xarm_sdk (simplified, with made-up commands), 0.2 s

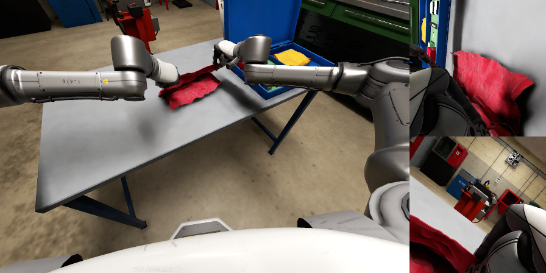R 773 -149 899, 40 19 -90, 81 39 44, 0, tips 17 42 135, 18 55 136, 7 48 67, -11 47 60. L 664 77 896, 61 30 -73, -21 95 21, 0, tips 17 -44 135, 18 -58 136, 7 -48 68, -11 -46 60. Base. Head -8 54. Camera 128 -10 1270, 58 -8 -81, -14 -99 0
right.set_servo_cartesian([772.5, -148.9, 899.0, 153.7, 0.4, 115.7])
right.set_gripper_position(0)
right.move_thumb(17.0, 41.9, 135.1)
right.move_index(18.5, 55.0, 135.6)
right.move_middle(6.6, 48.4, 67.4)
right.move_ring(-10.8, 46.9, 60.1)
left.set_servo_cartesian([664.3, 77.2, 895.9, 163.6, 40.3, -178.2])
left.set_gripper_position(0)
left.move_thumb(17.4, -44.0, 135.0)
left.move_index(17.6, -57.6, 136.2)
left.move_middle(7.1, -48.4, 68.0)
left.move_ring(-10.7, -46.2, 60.2)
base.move(0.0, 0.0, 0.0)
head.move(-7.8, 53.9)

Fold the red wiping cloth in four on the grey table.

right.set_servo_cartesian([756.4, -154.6, 873.4, 150.1, 0.3, 116.2])
right.move_thumb(21.9, 81.4, 115.2)
right.move_index(25.5, 18.4, 114.3)
right.move_middle(6.6, 48.4, 67.8)
right.move_ring(-10.8, 46.3, 60.5)
left.set_servo_cartesian([645.3, 70.9, 874.3, 158.2, 44.8, -183.4])
left.move_thumb(22.3, -82.5, 115.1)
left.move_index(25.6, -19.2, 114.1)
left.move_middle(7.1, -48.1, 68.0)
left.move_ring(-10.7, -45.8, 60.4)
head.move(-7.9, 53.8)
